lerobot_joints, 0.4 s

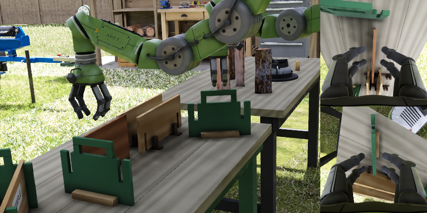R joints 6 -18 82 41 133 131 0, 500 -240 210, 0 1 -100, -59 81 0, 39, tips 18 -28 146, 18 27 146, -18 27 146, -18 -27 146. L joints 10 29 20 61 55 -142 -122, 606 292 213, 0 0 -100, 98 22 0, 35, tips 18 26 147, 18 -26 146, -18 -26 146, -18 26 146. Torso joints 800. Base. Camera -402 1190 583, 62 -74 -26, -78 -62 -6
{"right_j1.pos": 6.0, "right_j2.pos": -18.0, "right_j3.pos": 81.5, "right_j4.pos": 40.6, "right_j5.pos": 132.5, "right_j6.pos": 131.2, "right_j7.pos": 0.2, "right_grip.pos": 31, "right_thumb_x.pos": 18.4, "right_thumb_y.pos": -27.8, "right_thumb_z.pos": 146.4, "right_index_x.pos": 18.4, "right_index_y.pos": 26.9, "right_index_z.pos": 146.2, "right_middle_x.pos": -18.4, "right_middle_y.pos": 26.9, "right_middle_z.pos": 146.2, "right_ring_x.pos": -18.4, "right_ring_y.pos": -27.0, "right_ring_z.pos": 146.2, "left_j1.pos": 10.3, "left_j2.pos": 29.0, "left_j3.pos": 19.7, "left_j4.pos": 61.2, "left_j5.pos": 55.2, "left_j6.pos": -141.6, "left_j7.pos": -122.3, "left_grip.pos": 28, "left_thumb_x.pos": 18.4, "left_thumb_y.pos": 25.6, "left_thumb_z.pos": 146.6, "left_index_x.pos": 18.4, "left_index_y.pos": -25.7, "left_index_z.pos": 146.4, "left_middle_x.pos": -18.4, "left_middle_y.pos": -25.7, "left_middle_z.pos": 146.4, "left_ring_x.pos": -18.4, "left_ring_y.pos": 25.6, "left_ring_z.pos": 146.4, "t1.pos": 799.9, "forward.pos": 0.0, "left.pos": 0.0, "turn_left.pos": 0.0}

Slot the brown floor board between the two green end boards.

{"right_j1.pos": 5.9, "right_j2.pos": -17.5, "right_j3.pos": 78.6, "right_j4.pos": 41.5, "right_j5.pos": 134.1, "right_j6.pos": 128.7, "right_j7.pos": 1.8, "right_grip.pos": 24, "right_thumb_x.pos": 18.4, "right_thumb_y.pos": -22.8, "right_thumb_z.pos": 146.4, "right_index_x.pos": 18.4, "right_index_y.pos": 22.9, "right_index_z.pos": 146.2, "right_middle_x.pos": -18.4, "right_middle_y.pos": 22.9, "right_middle_z.pos": 146.2, "right_ring_x.pos": -18.4, "right_ring_y.pos": -23.0, "right_ring_z.pos": 146.2, "left_j1.pos": 10.6, "left_j2.pos": 29.9, "left_j3.pos": 16.5, "left_j4.pos": 61.0, "left_j5.pos": 51.7, "left_j6.pos": -136.8, "left_j7.pos": -126.4, "left_grip.pos": 21, "left_thumb_x.pos": 18.4, "left_thumb_y.pos": 20.6, "left_thumb_z.pos": 146.6, "left_index_x.pos": 18.4, "left_index_y.pos": -20.7, "left_index_z.pos": 146.4, "left_middle_x.pos": -18.4, "left_middle_y.pos": -20.6, "left_middle_z.pos": 146.4, "left_ring_x.pos": -18.4, "left_ring_y.pos": 20.6, "left_ring_z.pos": 146.4, "t1.pos": 799.8, "forward.pos": 0.0, "left.pos": 0.1, "turn_left.pos": 0.0}
